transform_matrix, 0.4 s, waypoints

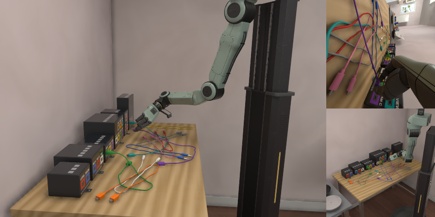R 490 -361 72, 69 -30 -66, 41 91 1, 4, tips 19 40 148, 21 73 150, 8 54 76, -13 52 67. Base. Camera 862 1182 525, -32 -93 -20, -95 32 1
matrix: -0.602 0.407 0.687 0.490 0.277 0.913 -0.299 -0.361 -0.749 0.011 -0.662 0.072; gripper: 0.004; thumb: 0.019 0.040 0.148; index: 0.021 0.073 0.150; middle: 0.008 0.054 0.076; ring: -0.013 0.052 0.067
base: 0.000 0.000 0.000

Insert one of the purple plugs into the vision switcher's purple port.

matrix: -0.589 0.339 0.734 0.522 0.258 0.939 -0.227 -0.383 -0.766 0.056 -0.640 0.057; gripper: 0.000; thumb: 0.023 0.064 0.140; index: 0.025 0.049 0.141
